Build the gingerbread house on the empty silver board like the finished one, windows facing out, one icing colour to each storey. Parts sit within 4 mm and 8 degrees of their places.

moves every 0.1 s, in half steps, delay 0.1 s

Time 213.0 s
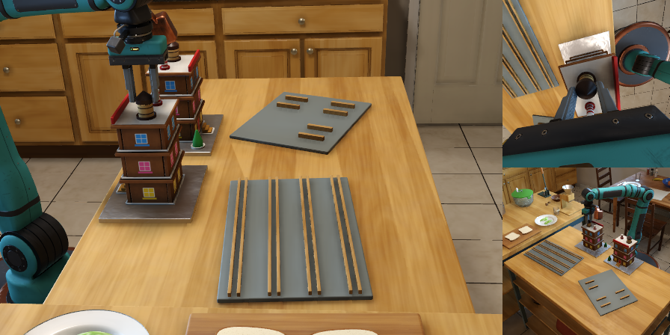C528 R437633572500600500400500507037

hold
hold
R498500501500500500516
hold
hold
hold
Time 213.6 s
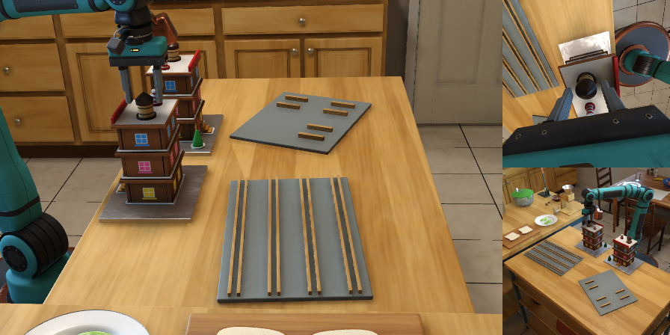C528 R437633572500600500400500507053

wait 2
R497480503
R493460504
R478432511
R458414521
R427416537
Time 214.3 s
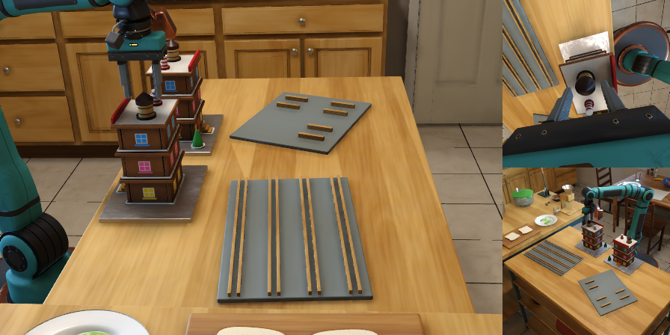C528 R436627573500600500400500507053

R402432549
R393454553
R400472549
R420482539
R442490528
